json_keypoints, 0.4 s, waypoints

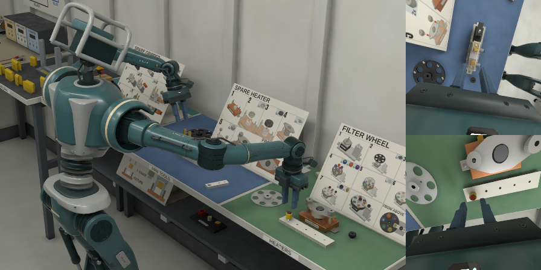R 435 -599 81, 1 0 -100, 1 -100 0, 31. L 483 58 163, 2 -34 -94, -100 -1 -1, 30. Base. Camera -1005 -1844 1193, 59 69 -42, 77 -64 1
{"right": {"points": [434.4, -599.1, 201.2, 435.1, -573.3, 81.2, 435.5, -624.7, 81.2]}, "left": {"points": [480.8, 98.1, 275.9, 457.8, 57.5, 162.6, 507.7, 58.1, 163.2]}, "base": [0.0, 0.0, 0.000]}

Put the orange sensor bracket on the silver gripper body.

{"right": {"points": [439.8, -598.2, 157.5, 439.0, -572.6, 37.5, 439.5, -624.0, 37.6]}, "base": [0.1, 0.0, 0.000]}
